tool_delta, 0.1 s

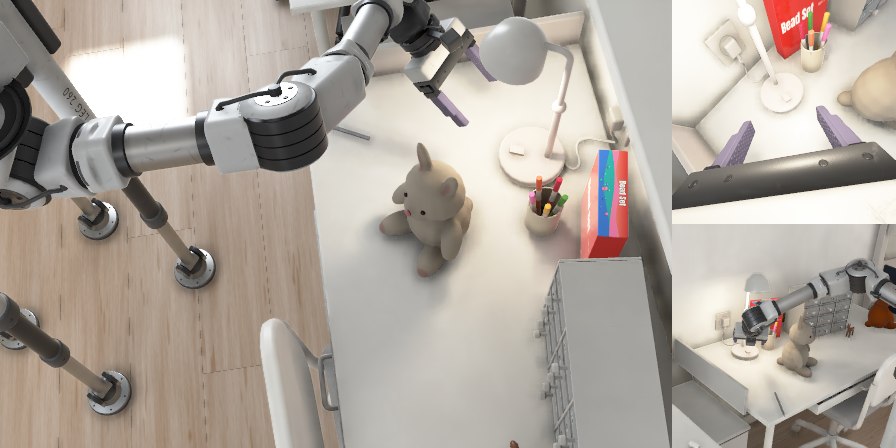R 97 1193 757, 59 71 -38, -55 1 -83, 87. Camera 1311, -10 91 41, 99 11 0

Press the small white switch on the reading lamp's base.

R496500489500500500523
